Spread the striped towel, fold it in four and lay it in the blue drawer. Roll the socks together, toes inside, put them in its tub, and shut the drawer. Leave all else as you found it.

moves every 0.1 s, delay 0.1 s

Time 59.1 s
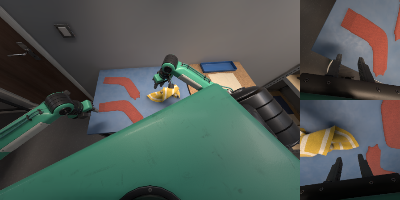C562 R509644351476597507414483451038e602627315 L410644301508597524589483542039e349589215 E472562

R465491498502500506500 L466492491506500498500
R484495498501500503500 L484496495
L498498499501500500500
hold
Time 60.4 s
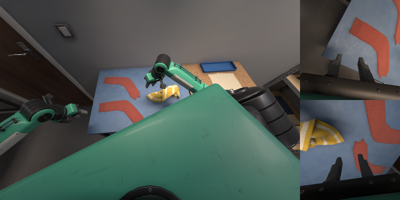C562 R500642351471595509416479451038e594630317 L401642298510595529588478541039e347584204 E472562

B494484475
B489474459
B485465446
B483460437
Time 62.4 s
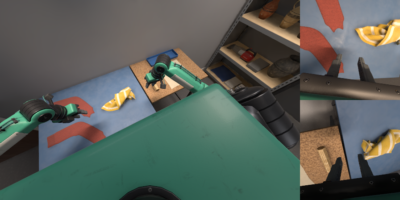C562 R500642350471595509416479451038e594630317 L401642298510595529588479541039e347584204 E472562

R501510499e499512501 L501510499e500512501
R501514499e499515501 L501514499e500516501
R500511500e499512501 L501511500e500513501
Re499506501
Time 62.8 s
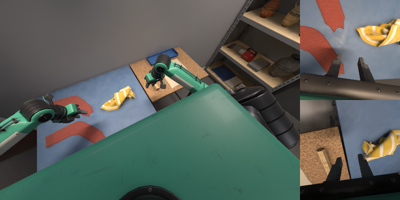C562 R500642350471595509416479451038e594630317 L401642298510595529588479541039e347585204 E472562

hold
hold
hold
hold
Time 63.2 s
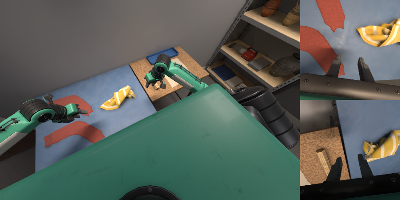C562 R500641351471595509416479451038e594630317 L401642299510595529588478541039e347585204 E472562

E504499
L500499499 E524496
E555492
E583487
E596485
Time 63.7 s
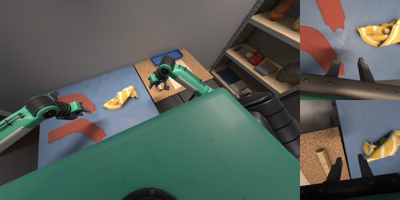C561 R515642349472595512410479462038e604630304 L410642310513595528593478530039e345585223 E480560

E586487
E557491
hold
hold
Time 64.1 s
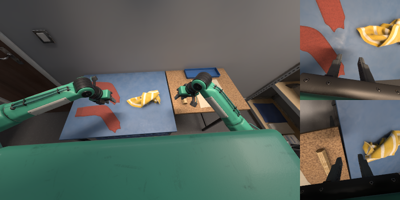C558 R553643337478595521403479494038e623631265 L441643335522595522598478497039e351586274 E499557

hold
hold
hold
hold
R487499515500488500500 L504505507
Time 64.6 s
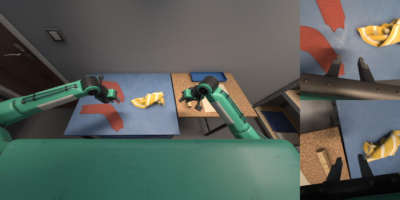C558 R555643336478595521402479496038e623631262 L444643336522595521598478495039e352586277 E500557

R473500532500475499500 L507511515
R466500542500470499500 L507515520
R466500542500470499500 L507515520
R467498539500470499500 L507514517
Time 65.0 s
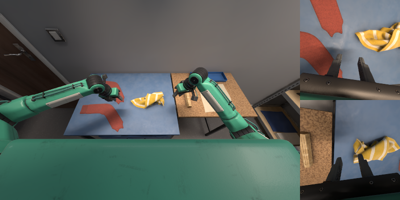C558 R543643351473596511411480459038e614628281 L446649343522595521598479495039e356590282 E500557

R468499537500470500500 L508513516
R466502534499469501500 L509513516500501501500
R465505530497468501500 L510514516498502501500
R464509524495467502500 L511514514497503502500
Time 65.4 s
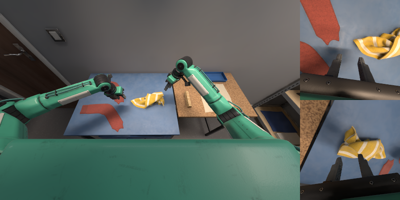C558 R528645367471596495439478424038e600621301 L450655351521596519598479494039e362595288 E500557

R465512518493468504500 L512514512496504503500
R466515510491469504500 L513514509495505503500
R466516506489469504500 L514514507494506504500
R466517504489469505500 L514513506493506504500
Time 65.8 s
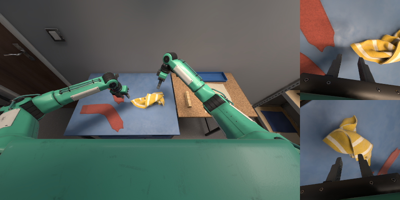C558 R515650372473592472475466409038e586616311 L454661355519598512598482490039e368597293 E500557

R468517504489471505500 L513512506494506504500
R476514503491476503500 L510510505495505503500
R483509502494482502500 L508507503496503503500e515500513
R487508501495486502500 L506505502497502502500
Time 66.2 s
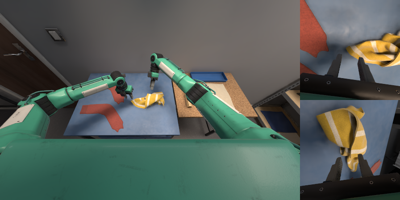C558 R503658374484584448516450415038e558603322 L460667357514599501598486483039e379600302 E500557

R487508501495486502500 L507505502497503502500
R491504500497490502500 L505504502
R496500498
hold
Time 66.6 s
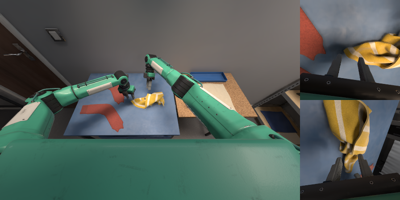C558 R498661375490581442529447421038e542595323 L462669358512599498597487481039e382600304 E500557

hold
hold
L500499499
hold
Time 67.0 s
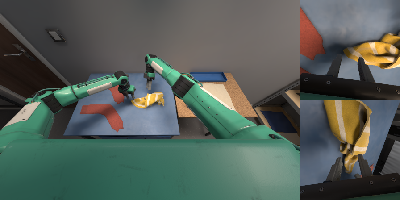C558 R498661375490581442529447420038e542595324 L461669359512599498597488481039e382600304 E500557

R502498496
R503497496
hold
R501498497
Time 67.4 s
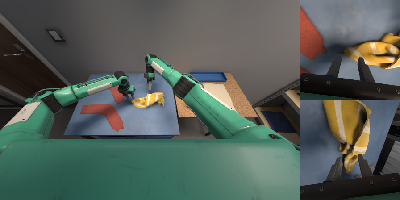C558 R499660375490581442529447420038e543596324 L461669358512599498597488481039e382600304 E500557

hold
R501502494 L501504499
R501512483 L503525498
R502521474 L505541496
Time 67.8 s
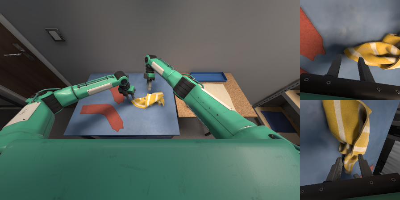C558 R498663372490581443529447420038e547600322 L462673359512599498597487481039e383602304 E500557

R502519478 L504534496
R501509489 L502516498
R500505494 L500509499
R500505495 L500510499
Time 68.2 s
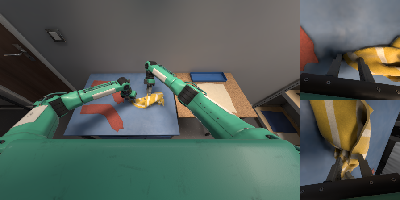C558 R498669367490581443529447420038e551607320 L463682358512599498597488481039e385607303 E500557

R500503497 L500511499
hold
hold
hold
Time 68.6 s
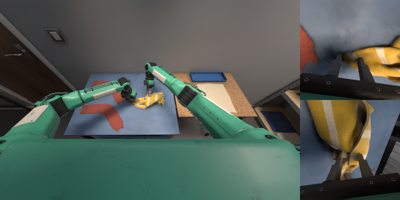C558 R498670367490581442529447420038e551608320 L462682359511599498598489481039e386607304 E500557

hold
hold
R501500501
R501500502
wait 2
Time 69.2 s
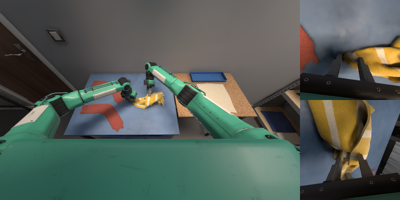C558 R498670367490581443529447420038e550607320 L462682359511599498598489481039e386607304 E500557

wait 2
R501496499500500500493 L500506499500500499490
R501494498500500500483 L501503499500500499490
R502494497 L503501498499501499490
R502496495500500500490 L503501497500501499490
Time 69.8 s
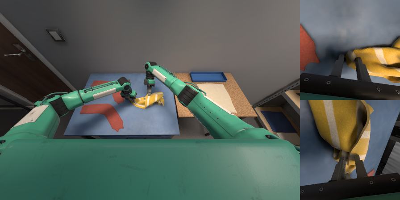C558 R498668366490581442529447420021e552607319 L462682358511599498598489481029e386607304 E500557

R502496494 L503500497500500499491
R502496494500500500494 L503500497500500499491
R503497495500500500494 L503500498500500500495
R503498495 L503500498500500500495
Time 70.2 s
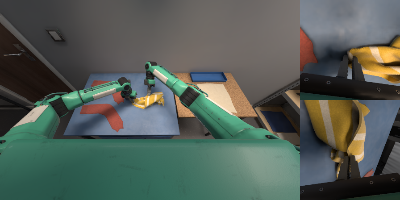C558 R499667364490581443529447420003e555610318 L463682358512599498597488480006e386607303 E500557

hold
L501500499
hold
hold
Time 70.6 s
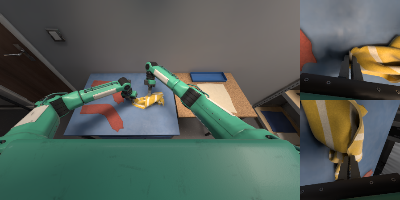C558 R499667364490581442529447420003e556610318 L464682358512599498597488480006e386607303 E500557

hold
R501499498
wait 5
R501499498
hold
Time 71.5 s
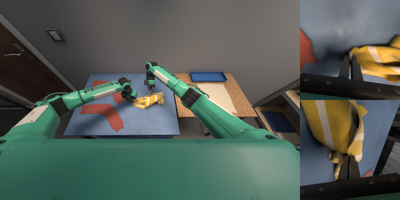C558 R499667363490581442529447420003e556610318 L464682358512599498597488480006e386607303 E500557

hold
hold
R514482500506499502500e530496504 L501480502499489502500e501492507
R528465501511499505500e560490506 L502460506499478504500e500486510
R536457500513499506500e570479507 L504448508499474505500e501484512
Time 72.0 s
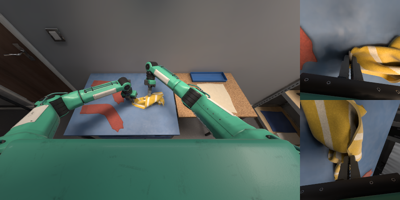C558 R501664363490583445530450419003e561610318 L464680358511599498598488486006e386606304 E500557

R535458500512498506500e564471506 L504449507499473505490e504485512
R531457502512498506500e553473503 L502449508499473505500e506484514
R529456505511498505500 L501449511499475504500
R526455509509498505500 L501449515499477504500
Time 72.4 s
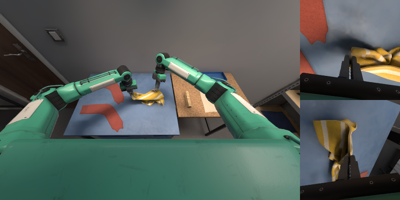C558 R516644365483591463535471411003e593599319 L464655363504600500595496530005e386597310 E500557

R522456514508498505500 L502450517500478503500
R518457519506498504500 L503451521500480502500
R514459522505497503500e505470510 L503453524500483501500
R510460525504497502500e501463513 L503453527500485501500
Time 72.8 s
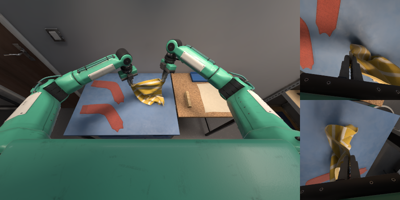C558 R525626372478594473540483410003e599589321 L465634371500600500582500557005e392589317 E500557

R508460527503498502500e495466513 L503454527500486500500
R507460528502498502500 L503454527500487500500
R508460528503497502500 L502454528500487500500e520470517
R507461527503497502500e488465511 L503455528501486501500e520460517
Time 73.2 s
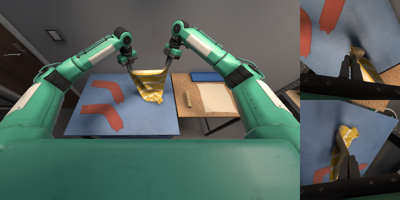C558 R528611382476594476543488410003e598579324 L467617381501600500571500571005e398582322 E500557

R508461527503498502500e486462511 L503454528501486501500e521460515
R508460527503498502500e481467510 L503454527501487500500e523463513
R507460527503498502500e476469510 L503454527501487500500e525459511
R507461527503498502500 L503454528501486500500
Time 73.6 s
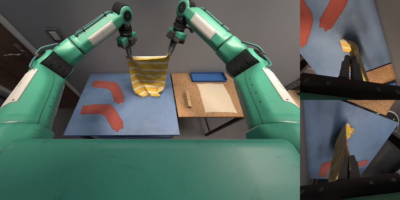C558 R532593396473594479547494412003e590561330 L468596395500600500553500585005e408561329 E500557

R507461527503498502500 L502454528501486500500
R507462526503498502500 L502456526501487500500
R507463525503498501500 L502458525501488501500
R505476514502498500500 L501472515500492501500
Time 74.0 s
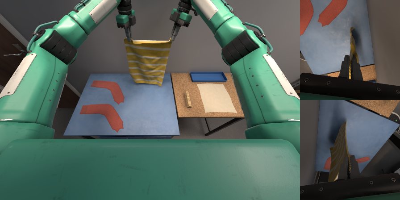C558 R534577408470594481550499413003e575547332 L469577407501600500536500593005e423547332 E500557

R502489503 L499488505501496501500
R502499498
hold
hold
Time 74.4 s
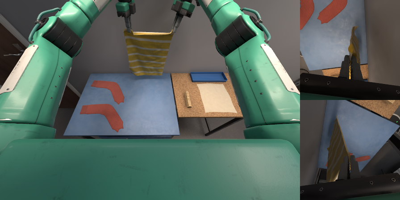C558 R535572411470594482551500414003e571544332 L470572411500600500531500595005e426545332 E500557

hold
hold
hold
hold
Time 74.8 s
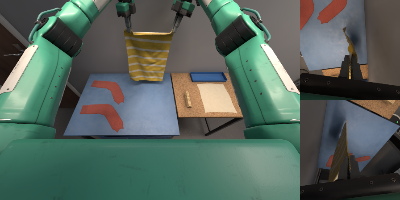C558 R535572411470594482551500414003e571544332 L470572411500600500531500595005e426545332 E500557

hold
hold
hold
hold
